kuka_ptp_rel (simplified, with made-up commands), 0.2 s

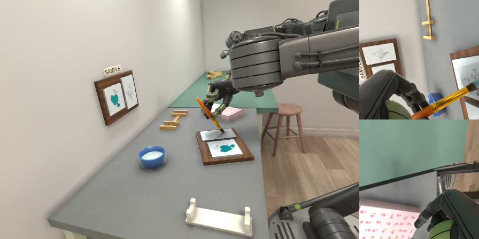R joints 69 91 -71 114 -64 80 -11, 362 -343 119, 50 64 -58, -71 -8 -70, 8, tips 15 30 125, 16 63 125, 7 44 75, -10 40 66, -22 39 59. L joints 84 -3 -101 104 27 -115 49, 447 -26 110, 42 70 -58, -85 52 1, 8, tips 15 -34 124, 23 -57 126, 6 -58 125, -10 -43 56, -22 -42 51. Torso joints 282. Base. Camera 433 568 341, 18 -91 -38, -98 -15 -11

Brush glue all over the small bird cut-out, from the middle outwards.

R: PTP_REL {A1 0.26, A2 0.01, A3 0.26, A4 0.03, A5 0.16, A6 0.42, A7 0.24}
L: PTP_REL {A1 5.39, A2 -3.17, A3 -3.17, A4 0.81, A5 7.54, A6 0.38, A7 6.32}
L: GRIP(0.0)
SET_torso({t1 -2.6})
